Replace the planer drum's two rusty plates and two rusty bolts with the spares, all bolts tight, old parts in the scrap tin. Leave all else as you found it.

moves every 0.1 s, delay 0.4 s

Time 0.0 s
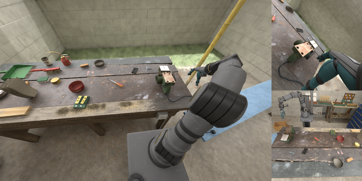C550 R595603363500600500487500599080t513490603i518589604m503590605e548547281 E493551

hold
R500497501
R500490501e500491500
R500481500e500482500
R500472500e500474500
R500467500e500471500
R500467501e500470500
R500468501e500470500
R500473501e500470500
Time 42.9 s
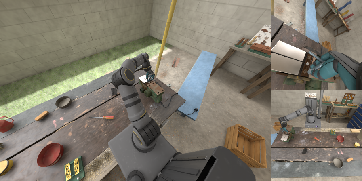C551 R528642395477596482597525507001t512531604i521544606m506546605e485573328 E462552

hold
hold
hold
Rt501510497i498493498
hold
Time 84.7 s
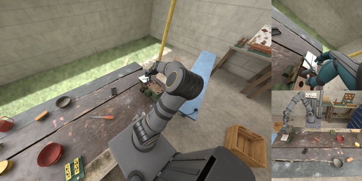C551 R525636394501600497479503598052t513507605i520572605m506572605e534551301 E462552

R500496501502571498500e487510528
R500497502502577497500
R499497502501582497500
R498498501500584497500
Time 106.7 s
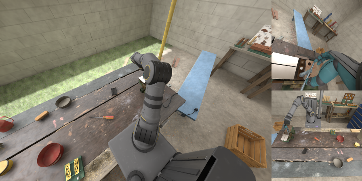C551 R525632394498600502600502493052t513507605i520572605m506572605e520557319 E462552

R501505499499446499500e507469469
R502501499500427500500e509458454
R501499499500419500500
R501499499500416499500
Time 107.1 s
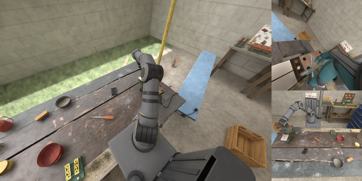C551 R524635393500600501584501446052t513507605i520572605m506572605e518568331 E462552

R501499499500415499500
R501500500500415499500
R500500500500417500500e512483458
R500500501500424500500
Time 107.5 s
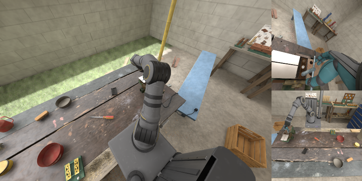C551 R525636394499600501599501514052t513507605i520572605m506572605e520558321 E462552

R501500502501430500500
R502499504502431500500e577523487
R502497505503429501500e604548491
R502493506503425502500e615575497
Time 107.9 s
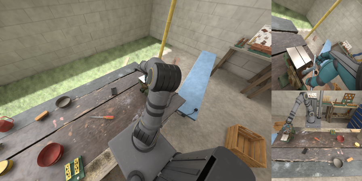C551 R525637394499600498552502585052t513507605i520572605m506572605e522550305 E462552

R503489506503421503500e601593508
R503491506503418503500e572598526
R503495504501416503500e538589544
R501500502500428503500e512567548
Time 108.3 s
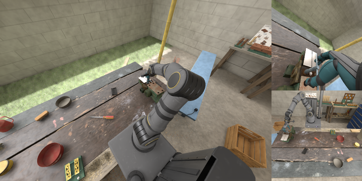C551 R525638394502600496481504598052t513507605i520572605m506572605e539553301 E462552

R499502500499451503500
hold
R499501499
hold
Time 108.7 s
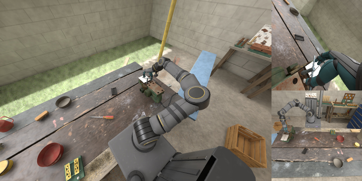C551 R525635395503600500414502552052t513507605i520572605m506572605e564579307 E462552

hold
hold
hold
R500499500500525500500
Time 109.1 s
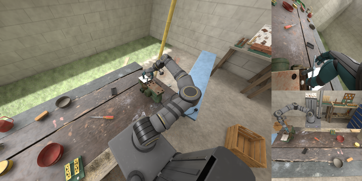C551 R525636395500600500403500522052t513507605i520572605m506572605e564589315 E462552

R501498500500550500500
R501495498500571500500
R501493497501580500500
R500493497501581501500
R500495496501580501500
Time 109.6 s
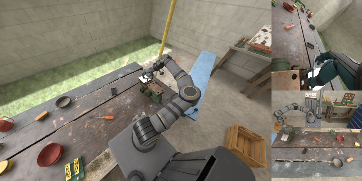C551 R525636395500600500403500525052t513507605i520572605m506572605e565589315 E462552

R500495497501577501500e388427492
R501493497502575500500e395451499
R501489499503575499500e421474505
R501488500504578499500e450492514
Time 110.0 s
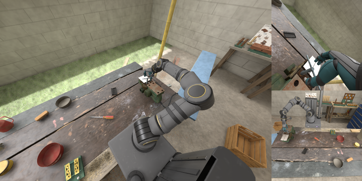C551 R525634395502600499447502585052t513507605i520572605m506572605e558568301 E462552

R501490501504582498500e475505528
R500493502503585497500e489516543
R499496501502586497500e494526555
R498498500500586497500e494535561
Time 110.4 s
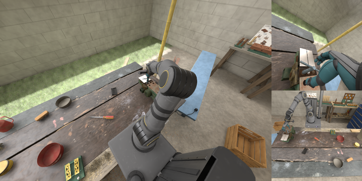C551 R525634393499600496523504597052t513507605i520572605m506572605e528549300 E462552

R497500499499586497500
R496503499498586498500
R496507499498574498500
R496512499498550498500
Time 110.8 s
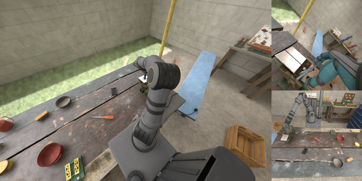C551 R525632394497600500588502547052t513507605i520572605m506572605e522552310 E462552

R498514499499516499500e500516514
R500510499499477499500e505490490
R501506499500446500500e508469469
R502501499500427500500e508457453
